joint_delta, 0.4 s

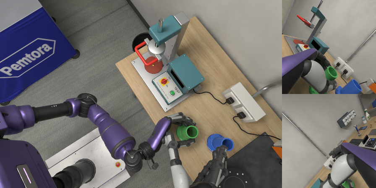R joints 101 48 -74 139 -142 91 -17, 736 -163 1296, 67 66 -33, 67 -74 -11, 168, tips 26 -18 216, 37 182 218, 7 183 219, -22 184 213, -49 181 180. L joints 47 -1 -66 103 -32 -92 141, 816 -148 1004, 78 -54 -31, -57 -82 -1, 57, tips 27 -36 217, 37 -119 219, 7 -121 219, -22 -119 213, -48 -120 191. Torso joints 412. Camera 584 -28 1986, 12 19 -97, 84 -55 0

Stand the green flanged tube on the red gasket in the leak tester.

L498499502503502498500484t502466492i500520495m500511497r500505499l500503500
